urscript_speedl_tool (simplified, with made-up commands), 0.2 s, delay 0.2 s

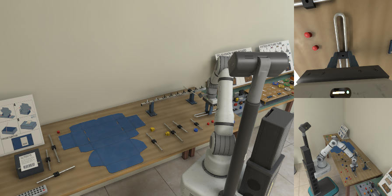R 456 975 1533, -1 100 0, -41 0 91, 33. Base. Camera 1003, 1 49 87, 100 -2 0

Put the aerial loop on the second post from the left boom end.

speedl(in_tool([0.007, 0.007, -0.236, 0.00, 0.00, 0.02]), a=5)
rq_move(204)
set_base([0.000, 0.000, 0.00])
